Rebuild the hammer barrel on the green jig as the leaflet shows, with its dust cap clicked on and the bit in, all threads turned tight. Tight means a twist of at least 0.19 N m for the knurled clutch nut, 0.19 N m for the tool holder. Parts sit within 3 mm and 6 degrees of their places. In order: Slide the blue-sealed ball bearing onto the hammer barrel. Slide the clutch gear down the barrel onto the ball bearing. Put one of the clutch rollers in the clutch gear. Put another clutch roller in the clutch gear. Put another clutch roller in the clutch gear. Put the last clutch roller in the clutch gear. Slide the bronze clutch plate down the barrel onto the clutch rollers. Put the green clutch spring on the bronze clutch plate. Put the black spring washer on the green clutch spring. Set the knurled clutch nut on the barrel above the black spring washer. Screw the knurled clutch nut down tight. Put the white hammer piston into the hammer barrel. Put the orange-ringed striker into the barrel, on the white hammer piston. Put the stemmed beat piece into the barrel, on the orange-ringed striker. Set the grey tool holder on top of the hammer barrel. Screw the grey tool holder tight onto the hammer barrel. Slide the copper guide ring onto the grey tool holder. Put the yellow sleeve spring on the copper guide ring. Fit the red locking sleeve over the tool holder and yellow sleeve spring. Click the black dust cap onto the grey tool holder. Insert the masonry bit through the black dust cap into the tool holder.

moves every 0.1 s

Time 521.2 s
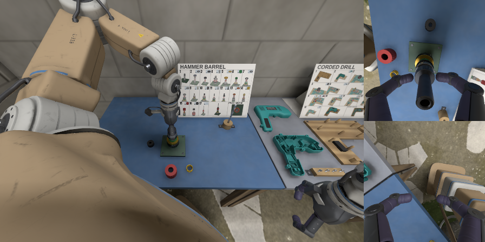C548 R586608263500600500441500419046t500468630i500531631e612514223 L492603331500600500487500599042t500530630i500472631e447510348 E543548

L499498499500440500500
L500498499500439500500
L500499498500440500500e502500501
L500499498500440500500
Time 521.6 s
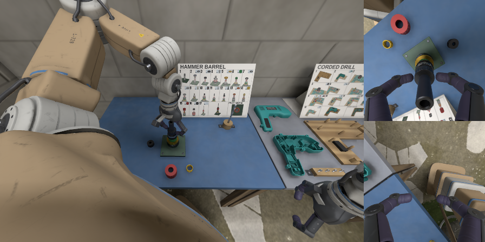C548 R586608263500600500441500419046t500468630i500531631e612514223 L492603331500600500410500543042t500530630i500472631e447510347 E543548

L500498499500441500500
L500498499500440499500t500494501i500505500e500501500
L499499499500440499500
L499499498500444500500i500505500
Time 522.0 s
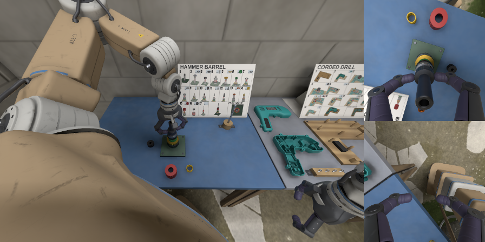C548 R586609263500600500441500419046t500468630i500531631e612514223 L492603331500600500409500459034t500525631i500475631e447510348 E543548

L500499498500464500500t500502500i500502500
L501498498500486500500t500498498i500507497
Lt500493495i500514493
Lt500488494i500519490
hold
